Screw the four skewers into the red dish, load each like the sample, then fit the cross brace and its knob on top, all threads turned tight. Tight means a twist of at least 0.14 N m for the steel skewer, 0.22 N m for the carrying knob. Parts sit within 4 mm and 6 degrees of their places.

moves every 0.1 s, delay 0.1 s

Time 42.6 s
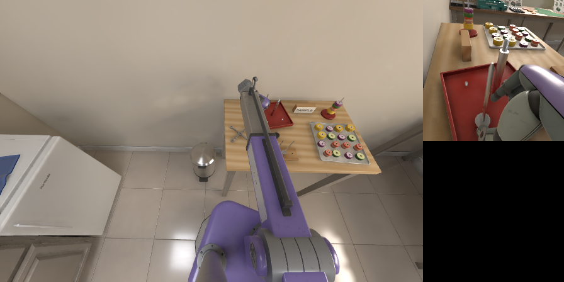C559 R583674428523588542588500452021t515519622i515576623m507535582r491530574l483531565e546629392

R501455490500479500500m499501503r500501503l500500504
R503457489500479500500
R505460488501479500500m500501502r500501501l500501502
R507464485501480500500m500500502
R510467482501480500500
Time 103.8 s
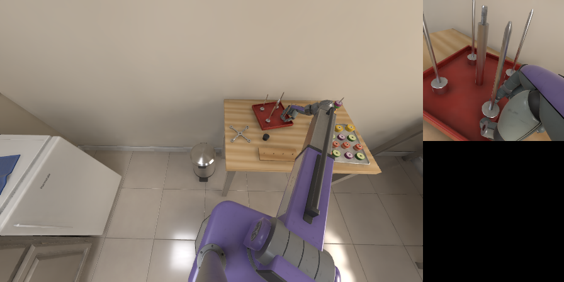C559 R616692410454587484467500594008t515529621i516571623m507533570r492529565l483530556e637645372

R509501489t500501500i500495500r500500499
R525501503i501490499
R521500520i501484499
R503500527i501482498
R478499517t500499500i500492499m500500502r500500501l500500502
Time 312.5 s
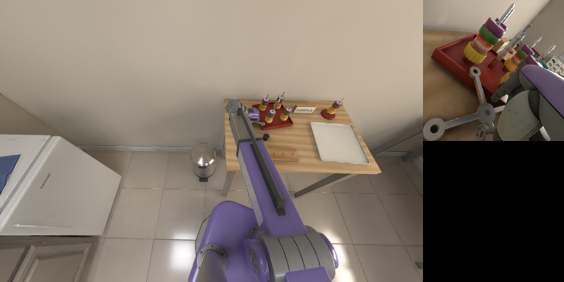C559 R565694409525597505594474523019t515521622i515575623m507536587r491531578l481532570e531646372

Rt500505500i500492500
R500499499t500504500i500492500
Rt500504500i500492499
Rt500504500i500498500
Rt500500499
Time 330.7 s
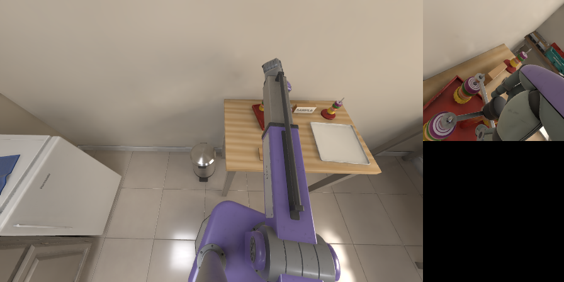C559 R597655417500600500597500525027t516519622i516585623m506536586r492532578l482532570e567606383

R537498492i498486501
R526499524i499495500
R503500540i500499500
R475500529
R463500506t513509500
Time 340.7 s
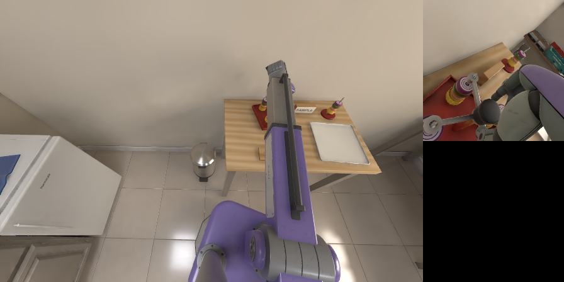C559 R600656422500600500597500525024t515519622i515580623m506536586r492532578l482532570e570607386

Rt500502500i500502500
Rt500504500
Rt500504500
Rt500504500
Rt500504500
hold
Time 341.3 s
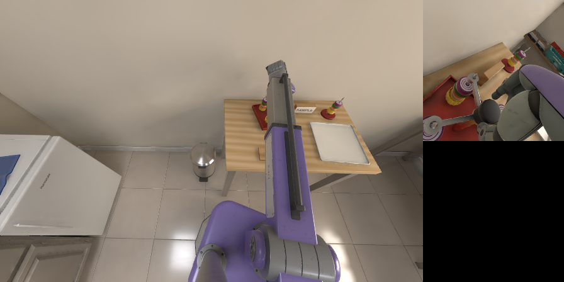C559 R600656422500600500597500525019t515524622i515581623m506536586r492532578l482532570e570607386

Rt500503500
Rt500506498i500492500l501500500
Rt502519493i502477497m501499497r500499496l501500497
Rt504533485i504463491m501498496l502499496
Rt505538481i505461487m500498496r500499496
Rm500498496r500499496l502499496
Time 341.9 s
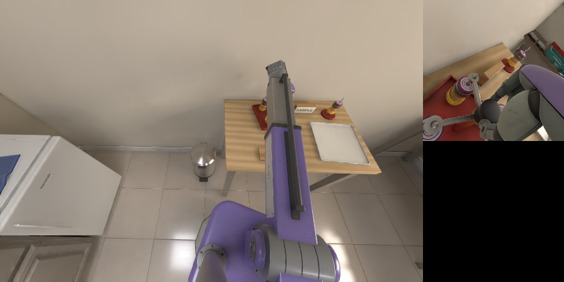C559 R600656422500600500597500525011t515527621i515572623m507534583r492531575l483531567e570607386

R502498498500502500500t505540479i506460485m500498496r500499496l501499496
R502499499500508500500m500499496r500499496l501499496
R502499499500514500500m500499496r500499496l501499496
R502499499500518500500m500499496r500499496l501500497
R502499498500519500500m500499496r500499496
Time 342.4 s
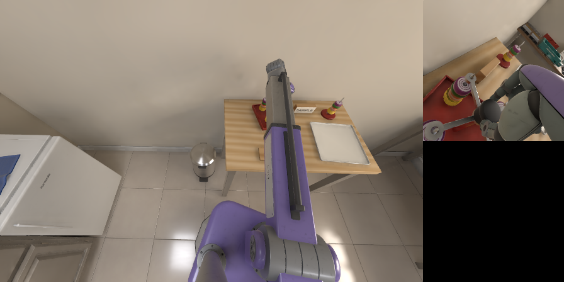C559 R600656422500600500600500510009t512528621i517572623m507532577r492529569l484530560e569607390

R502499497500519500500t510540479m500499496r500499496l500501498
R502499497500518500500
R501499497499518500500m500500497r499500496l500501498
R501499497499517500500t514540478
R501499497500512500500
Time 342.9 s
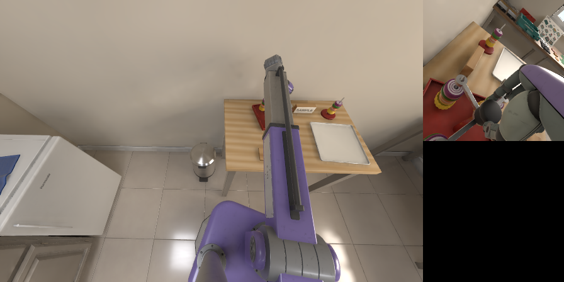C559 R600656422501600500598500479008t508528621i518571623m507532572r492528565l483531557e569607398

Rt516540478m500501498r500501498
hold
R501499496499501501500t517540478
hold
Rt518541478
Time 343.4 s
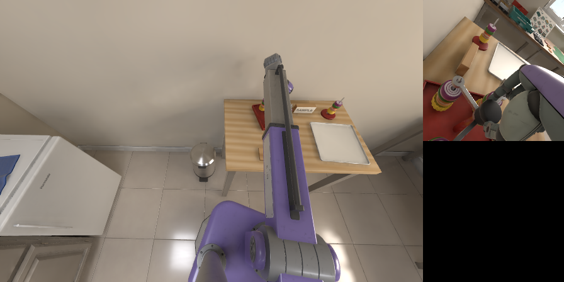C559 R600656422500600500597500478009t509528621i519571623m507532570r492529564l483531557e569607399

Rt516538482i502462486
R501498497t508518494i500483496r500500499
Rt499500500i499500500r500499500
Rt499500500i499501500r499500500
R501497497t499500499r500501500
R501497498t500500499i500501500r500501500
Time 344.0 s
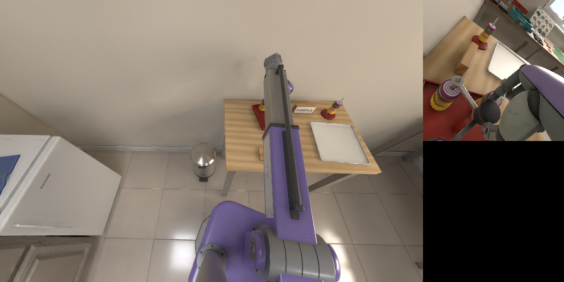C559 R600656421500600500597500477012t509525622i519574623m507532570r492529565l483531557e569606399

R501497499t500499499i500501500
R501491499t501495500i500506500m500500503r500500502l500500502
R501483499t504489500i498510500m500502508r499501504
R499471493t505489501i498510500m500501511r499502506l500500508
R497462486t504496501i497503500m500502511r499501506l500499508
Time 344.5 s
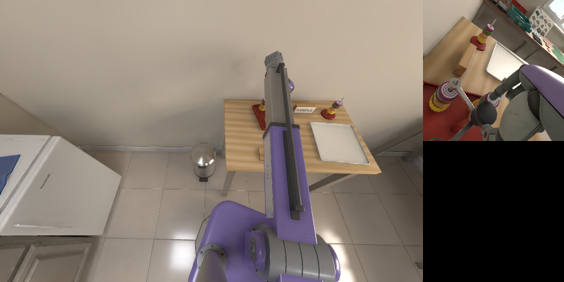C559 R600651422500600500597500476024t511518621i518582623m507533575r492530568l483531559e569601399

R494458475t503497501i498503500m500502508r500501505l500501508
R491461466t502495500i499505499m500502505r500501503
R489468461t501491500i500509499m500502503r500501503l500502505
R490475463t501492500l500501502
R492485469i500504499l500501502
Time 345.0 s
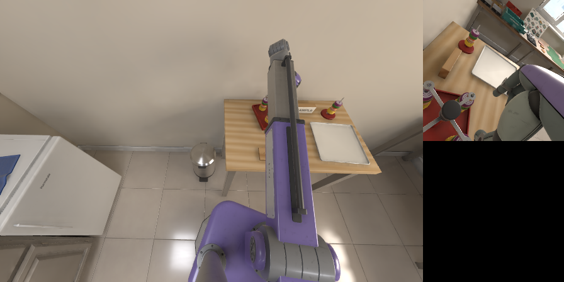C559 R596633406500600500597500477041t515508622i516591622m507536586r491532577l482532568e565587384

R494492476i499500500r500499501l500501502
R497498486t500499500
R499499493i500498501
Rl500500501
hold
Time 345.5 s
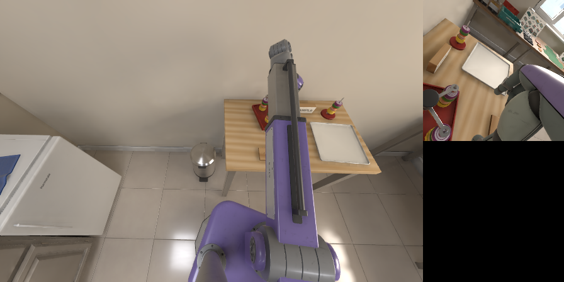C559 R594631400500600500597500476043t515505622i515590622m507536586r492531578l482532570e563586378

Ri500499500
hold
hold
R501500499
hold
hold
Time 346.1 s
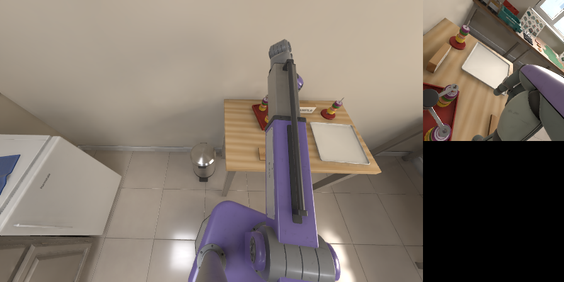C559 R594631400500600500597500476043t515505622i515590622m507536586r492531578l482532570e564586378

R501499498
hold
hold
hold
hold
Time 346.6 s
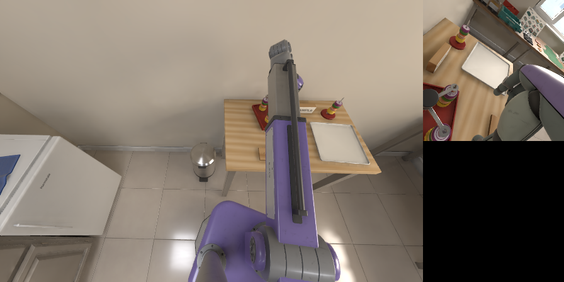C559 R594631400500600500597500476043t515505622i515590622m507536586r492531578l482532570e564586378

hold
hold
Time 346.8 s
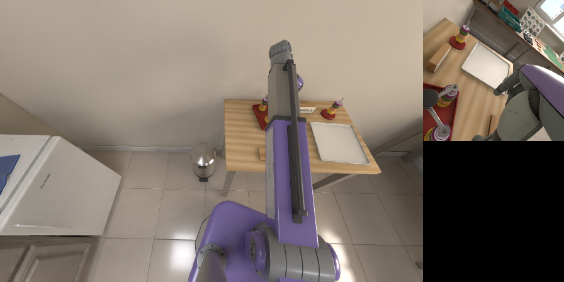C559 R594631400500600500597500476043t515505622i515590622m507536586r492531578l482532570e564586378

hold
hold
hold
hold
hold
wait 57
done
